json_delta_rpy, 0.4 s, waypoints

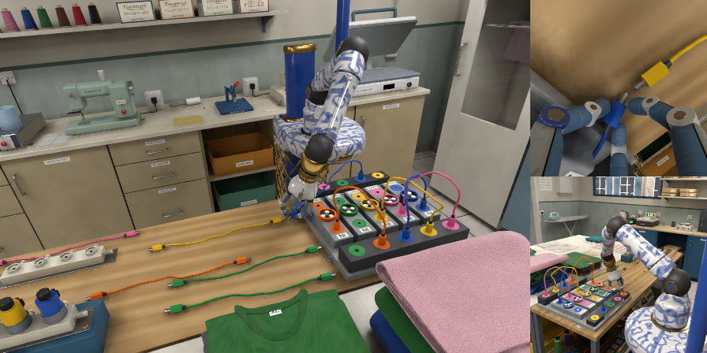R 456 -271 20, -25 -23 -94, -85 -42 33, 25, tips 0 -19 146, 18 10 147, -18 11 147. Base. Camera 1236 -549 612, -85 21 -48, 28 96 -7

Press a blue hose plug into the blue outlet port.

{"arm": {"position": {"x": -0.7, "y": 4.1, "z": -2.6}, "rotation": {"roll": -0.3, "pitch": 0.2, "yaw": 0.5}, "grip": 0.12, "thumb": {"thumb_x": 0.0, "thumb_y": 1.4, "thumb_z": -1.0}, "index": {"index_x": -3.9, "index_y": -2.3, "index_z": -1.1}, "middle": {"middle_x": 3.8, "middle_y": -3.0, "middle_z": -1.6}}, "base": {"forward": -0.1, "left": 0.3, "turn_left": 0.0}}
